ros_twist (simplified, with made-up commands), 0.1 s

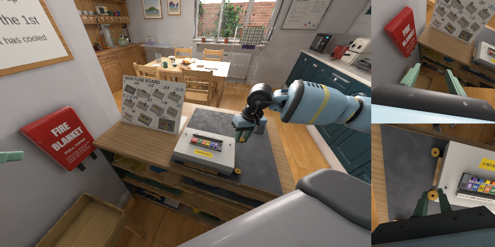R 426 -383 129, 1 0 -100, 24 97 1, 25. L 453 307 300, 61 -28 -74, -42 -91 0, 62. Base. Head -20 40. Camera 157 -28 532, 72 -26 -64, -33 -94 0

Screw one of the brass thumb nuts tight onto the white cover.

right_twist: {linear: {x: 0.066, y: 0.091, z: 0.003}, angular: {x: 0.02, y: 0.07, z: 1.82}}
right_gripper: {position: 0.000}
left_twist: {linear: {x: 0.000, y: 0.000, z: 0.000}, angular: {x: 0.00, y: 0.00, z: 0.00}}
left_gripper: {position: 0.062}
cmd_vel: {linear: {x: 0.000, y: 0.000}, angular: {z: 0.00}}
head: {pan: 0.00, tilt: 0.00}
